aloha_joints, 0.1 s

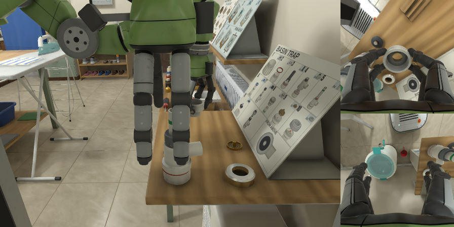R joints -2 -51 87 82 105 164 25, 364 -187 265, 0 0 -100, 14 99 0, 126, tips 18 -74 147, 18 74 147, -18 74 147, -18 -74 147. L joints -2 -9 40 74 125 140 -13, 465 185 132, -5 2 -100, 77 63 -3, 43, tips 20 29 145, 18 -30 146, -18 -28 145, -18 27 145. Torso joints 838. Base. Camera 348 -464 394, 6 91 -40, 100 -8 -3
[-0.041, -0.150, 0.703, 1.296, 2.183, 2.447, -0.221, 0.34, 0.020, 0.029, 0.145, 0.018, -0.030, 0.146, -0.018, -0.028, 0.145, -0.018, 0.027, 0.145, -0.040, -0.897, 1.525, 1.435, 1.836, 2.869, 0.444, 1.00, 0.018, -0.074, 0.147, 0.018, 0.074, 0.147, -0.018, 0.074, 0.147, -0.018, -0.074, 0.147, 0.838, 0.000, 0.000, 0.000]

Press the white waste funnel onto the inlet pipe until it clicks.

[-0.145, -0.188, 0.812, 1.295, 2.021, 2.672, -0.065, 0.22, 0.019, -0.002, 0.132, 0.018, 0.015, 0.124, -0.018, 0.012, 0.126, -0.018, -0.013, 0.126, -0.039, -0.898, 1.524, 1.437, 1.837, 2.869, 0.443, 1.00, 0.018, -0.074, 0.147, 0.018, 0.074, 0.147, -0.018, 0.074, 0.147, -0.018, -0.074, 0.147, 0.838, 0.000, 0.000, 0.000]
